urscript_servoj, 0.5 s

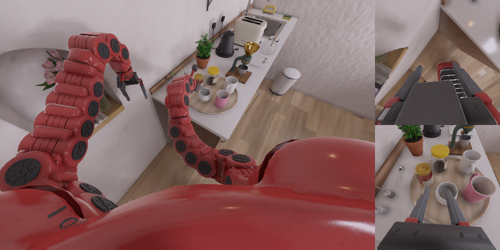R joints 9 14 -29 21 -82 -28 -144, 728 -181 138, 59 -49 -65, -68 -73 -8, 40. L joints 51 35 -32 5 14 -38 19, 655 170 177, 0 0 -100, 0 -100 0, 80. Torso joints 729. Camera 152 -11 670, 50 -9 -86, -17 -98 0
servoj([0.1560, 0.2396, -0.5068, 0.3598, -1.4234, -0.4929, -2.5151]) # right
rq_move(126) # right
servoj([0.8825, 0.6068, -0.5645, 0.0822, 0.2468, -0.6655, 0.3378]) # left
rq_move(0) # left
set_torso([0.729])

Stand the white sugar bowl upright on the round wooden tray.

servoj([0.0431, 0.2489, -0.5158, 0.3893, -1.5176, -0.5223, -2.5694]) # right
servoj([0.8832, 0.6067, -0.5650, 0.0818, 0.2459, -0.6646, 0.3376]) # left
